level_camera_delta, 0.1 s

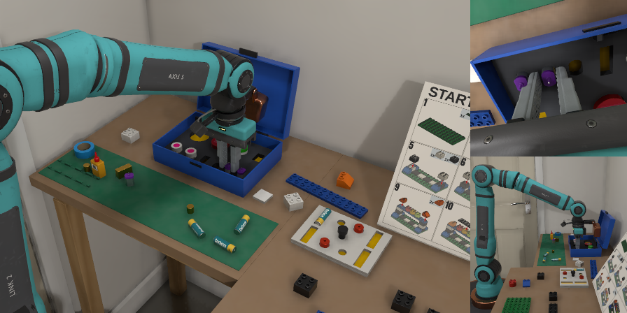R -17 763 1004, 0 100 0, -84 0 55, 20. Camera 1582, 0 59 80, 100 0 0

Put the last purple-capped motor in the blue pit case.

R496474500500502500500
